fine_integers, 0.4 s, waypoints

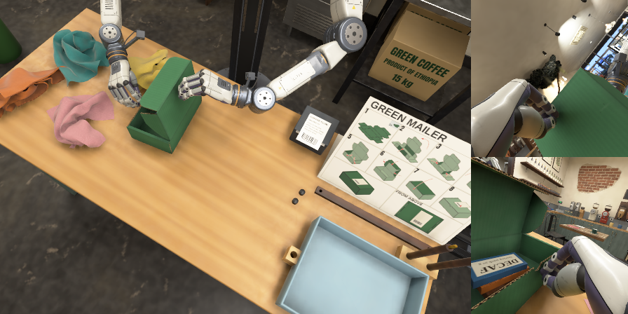R 526 -335 60, 43 50 -75, 86 0 50, 0, tips 14 42 123, 22 50 126, 4 50 125, -12 51 122, -27 53 109. L 558 -173 191, 14 -88 -46, 15 48 -87, 0, tips 14 -43 123, 22 -51 126, 4 -52 125, -12 -51 122, -27 -53 109. Base. Camera 1080 -24 884, -43 2 -90, -10 99 7
52612,-33541,5981,19155,22239,11112,0,1418,4192,12297,2173,5039,12567,361,4975,12467,-1236,5061,12153,-2735,5313,10889,55845,-17305,19056,822,25268,-15088,0,1372,-4287,12331,2207,-5092,12579,393,-5165,12510,-1248,-5107,12184,-2703,-5283,10898,0,0,0

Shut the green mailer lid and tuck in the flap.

53757,-29769,5991,19122,22268,11101,58,1485,4519,12229,2144,4837,12499,363,4967,12462,-1237,5130,12154,-2740,5366,10888,55781,-17536,18232,2993,24213,-13506,0,1475,-4651,12228,2151,-4916,12520,376,-5090,12504,-1249,-5101,12185,-2709,-5277,10899,-1,-2,-1
